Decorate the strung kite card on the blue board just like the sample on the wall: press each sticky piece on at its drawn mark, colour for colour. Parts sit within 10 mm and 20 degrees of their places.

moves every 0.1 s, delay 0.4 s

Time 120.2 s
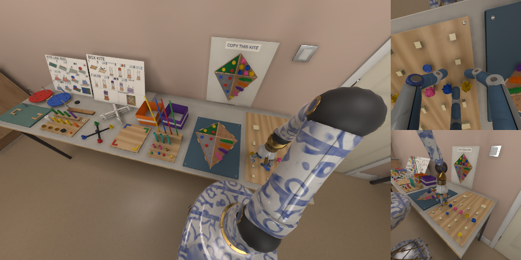C553 R594675327499600501444499583038t500473647i523514647m476514647e569543293

hold
R500500500
hold
R500501500
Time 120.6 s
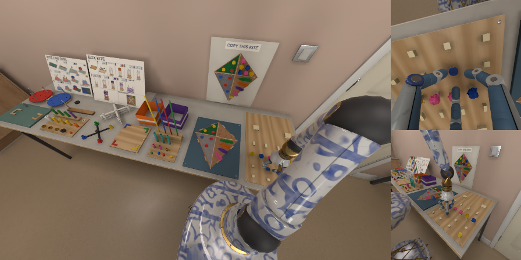C553 R608679320499600500444499583038t500473647i523514647m476514647e578546292

R500508500
R500515500
R500517501
R500514500t500503500i498498500m503498500
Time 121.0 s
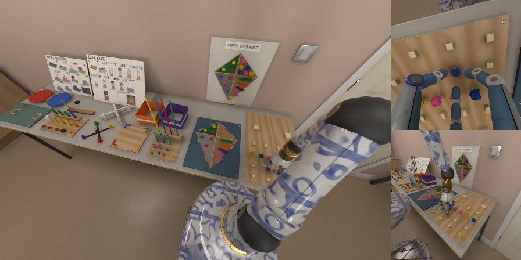C553 R608679320500600500444500583038t500473647i523514647m476514647e579546292

R500508500t500506500i496497500m505497500
Ri496497500
R500500500t500506500i496497500m505497500
Rt500506500i496497500m505497500
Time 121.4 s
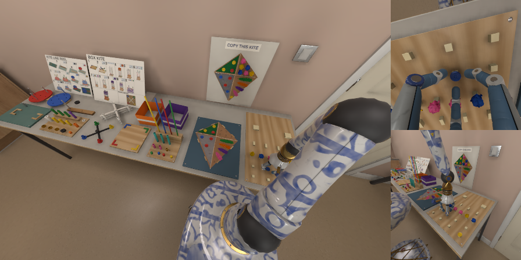C553 R608685320500600500444500583038t500473647i523514647m476514647e581550294

Rt500505500i496498500m505497500
Rt500501500i495498500m505497500
Ri495498500m501500499
Rt500504499i497499499m504498498
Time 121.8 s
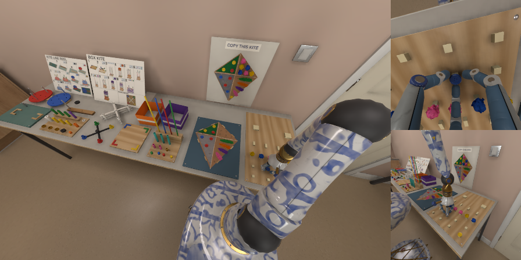C553 R608687320500600500444500583028t500479647i519511647m481511647e582551296

Rt500508497i494496497m508495496
hold
Ri495497497
R500499500m507496497
R500492500
R500485500
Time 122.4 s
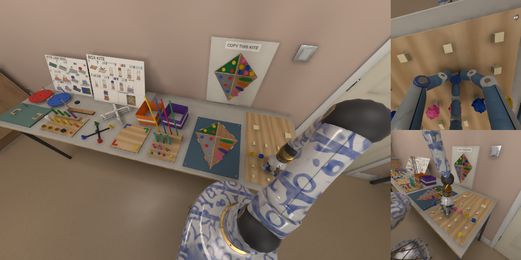C553 R608687320500600500444500583020t500482647i515509647m484509647e582551296

R500483500
R500486500
R500492500
hold
hold
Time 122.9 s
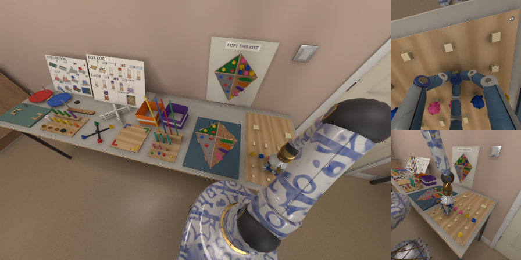C553 R608684320500600500444500583020t500483647i516509647m484510647e581549294

R493494502
R483489505
R468489510t500506498i494496497m506494497
R456493515
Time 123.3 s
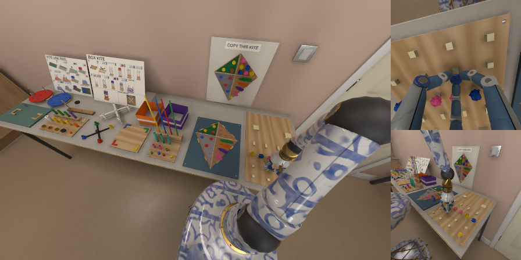C553 R608680320500600500444500583020t500483647i516509647m484510647e579547292

R446497518
R441499518
R438499519
R439499519t500507497i494496497m507495496
